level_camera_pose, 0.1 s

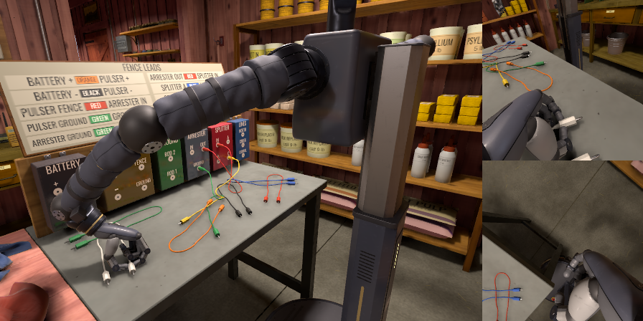R 436 277 1283, -63 49 -61, 24 86 45, 17, tips 18 24 106, 17 69 107, 7 44 74, -10 40 66, -22 39 60. L -284 473 568, 23 91 -36, -84 0 -54, 2, tips 18 -33 106, 18 -57 107, 7 -44 72, -10 -41 64, -21 -39 58. Base. Camera 471, -1 31 95, 100 2 0
R609569571437549439524586545017t500500500i500500500m500500500r500500500l500500500 L429618392523591464416500446002t500500500i500500500m500500500r500500500l500500500 B500500500

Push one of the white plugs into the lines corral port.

L429618392523591464416500446000t501488495i502512494m500500497r500500497l501500498
